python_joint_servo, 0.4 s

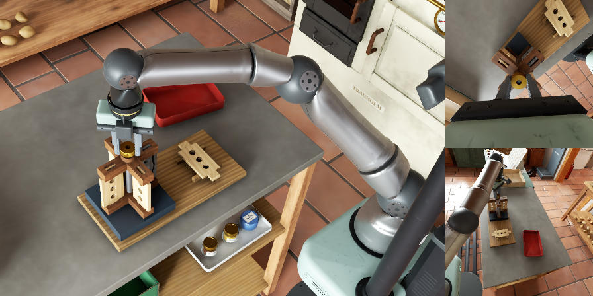R joints -27 47 57 51 -38 97 -71, 435 484 216, 0 0 -100, -64 -77 0, 32. Torso joints 372. Base. Camera -283 911 1183, 47 -46 -75, -62 -78 9
arm.servo_j([-0.477, 0.822, 1.003, 0.893, -0.672, 1.692, -1.245])
arm.gripper.move(0.032)
torso.move(0.372)
base.move(0.000, 0.000, 0.000)

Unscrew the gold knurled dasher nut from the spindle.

arm.servo_j([-0.436, 0.872, 1.160, 0.900, -0.794, 1.729, -2.091])
arm.gripper.move(0.020)
